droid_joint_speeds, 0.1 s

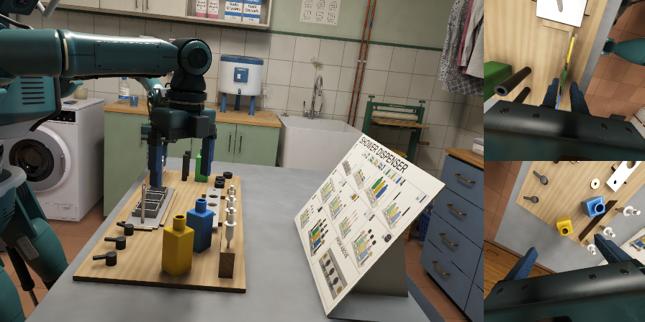R joints 107 50 -101 84 -80 94 -106, 517 -310 210, 0 -1 -100, 66 75 0, 110. L joints 100 58 -114 121 -93 74 -28, 379 234 70, 0 -1 -100, -100 2 0, 23. Torso joints 421. Base. Camera 590 -981 426, 5 96 -26, 99 -2 10

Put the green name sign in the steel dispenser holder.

[0.00, 0.00, 0.00, 0.00, 0.00, 0.00, 0.00, 0.00, -0.01, 0.02, -0.01, -0.01, -0.01, -0.01, -0.02, 0.79, 0.000, 0.000, 0.000, 0.00]
